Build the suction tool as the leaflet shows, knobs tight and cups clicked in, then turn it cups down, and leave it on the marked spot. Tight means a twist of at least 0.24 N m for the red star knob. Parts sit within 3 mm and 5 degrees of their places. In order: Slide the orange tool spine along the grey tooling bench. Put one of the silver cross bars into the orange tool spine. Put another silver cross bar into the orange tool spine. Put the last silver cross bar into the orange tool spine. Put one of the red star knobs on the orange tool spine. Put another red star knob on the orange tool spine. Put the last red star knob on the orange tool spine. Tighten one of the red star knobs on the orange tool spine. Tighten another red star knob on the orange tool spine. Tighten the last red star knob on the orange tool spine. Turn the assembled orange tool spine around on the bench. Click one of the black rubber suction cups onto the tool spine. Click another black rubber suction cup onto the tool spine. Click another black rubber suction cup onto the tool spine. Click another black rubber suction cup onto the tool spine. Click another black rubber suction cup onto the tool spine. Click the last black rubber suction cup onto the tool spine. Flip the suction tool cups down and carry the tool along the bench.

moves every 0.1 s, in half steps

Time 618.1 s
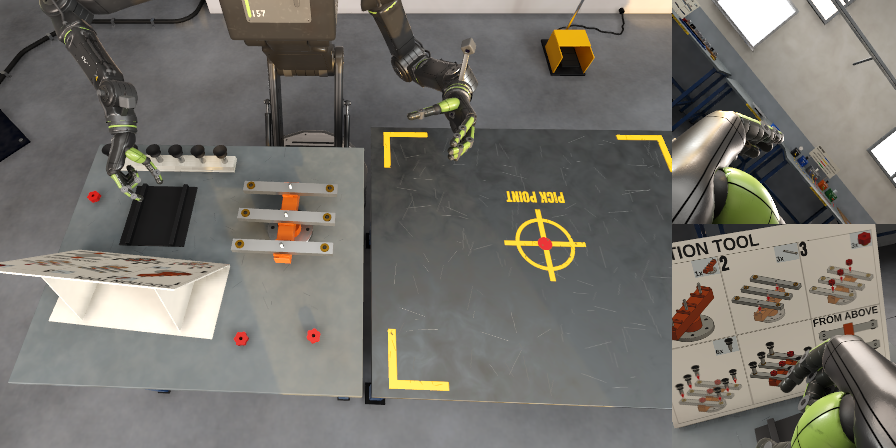C563 R381702375553574458441497419029t515516624i515578625m507543574r490540566l478539559e329652479 L544657379419488443442518579096t515512623i521394624m504394625r487393622l472396602e550709486

R398516537501510499500
R400520536501510501500
R401526534503508503500
R404532532504504504500
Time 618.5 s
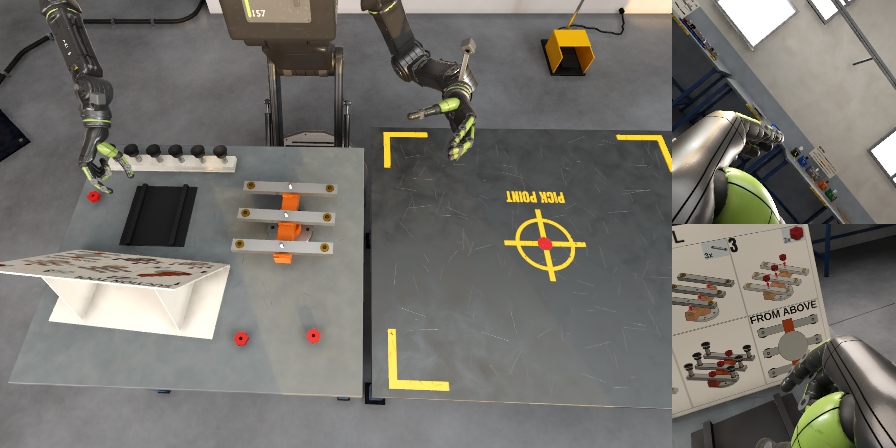C563 R358707383550574456436498424029t515516624i515578625m507543574r490540566l478539559e327639488 L544658379419488443442518579096t515512623i521394624m504394625r487393622l472396602e550709486

R405536530504502504500
R404538529506502506500
R404542532509500506500
R405542530509500506500
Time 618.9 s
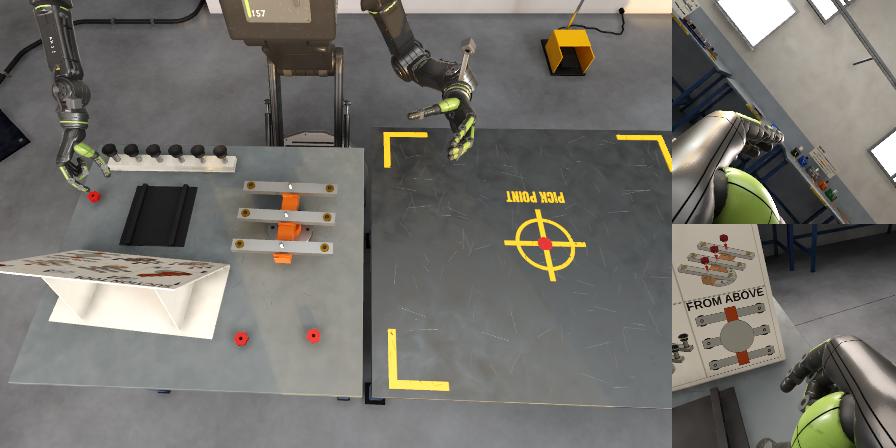C563 R337716390547578459435499424029t515516624i515578625m507543574r490540566l478539559e327635490 L544658379419488443442518579096t515512623i521394624m504394625r487393622l472396602e550709487

R410540529507500507500
R425534524504500507500
R445524519503500506500
R472510509
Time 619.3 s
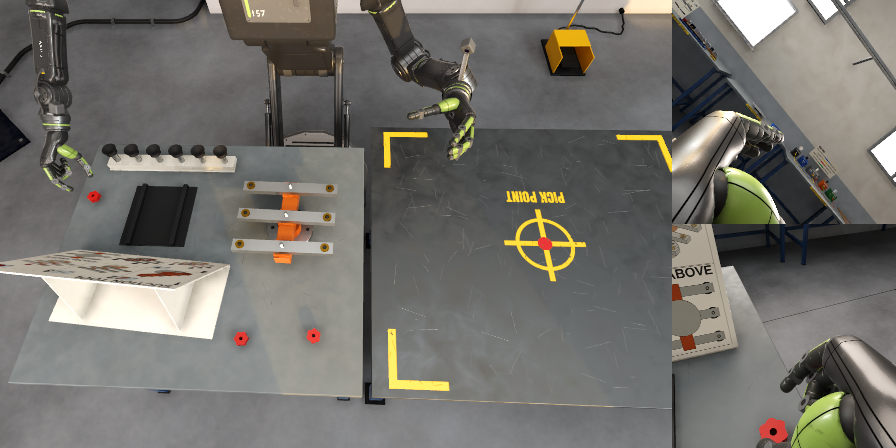C563 R320724395544581463436500424029t515516624i515578625m507543574r490540566l478539559e327638489 L544657379419488443442518579096t515512623i521394624m504394625r487393622l472396602e550709487

hold
R503498500
hold
hold
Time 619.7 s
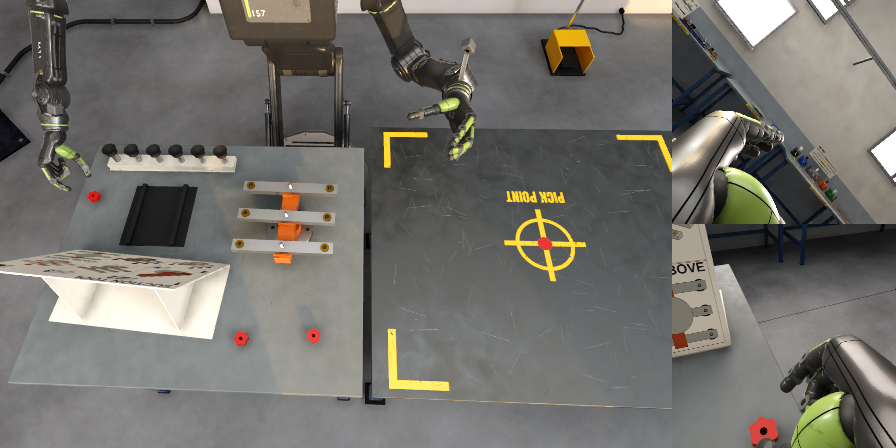C563 R319725395544582463435500424029t515516624i515578625m507543574r490540566l478539559e327638489 L544657379419488443442518579096t515512623i521394624m504394625r487393622l472396602e550709487

hold
hold
R504496499
R506498497
R504498499
